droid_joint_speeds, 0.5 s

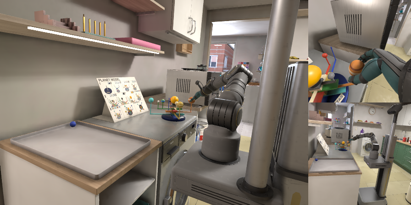R joints 101 54 48 69 -7 21 20, 353 -578 136, 70 7 -71, 10 -99 0, 52, tips 13 7 104, 18 72 106, 3 72 106. Torso joints 525. Base. Camera -25 697 348, 46 -87 -18, -88 -48 5

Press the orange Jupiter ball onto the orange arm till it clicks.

[-0.21, -0.19, -0.28, -0.13, -0.13, 0.25, 0.16, 0.50, 0.000, 0.019, 0.000, 0.000, -0.017, 0.000, 0.000, -0.017, 0.000, 0.000, 0.000, 0.000, 0.000]
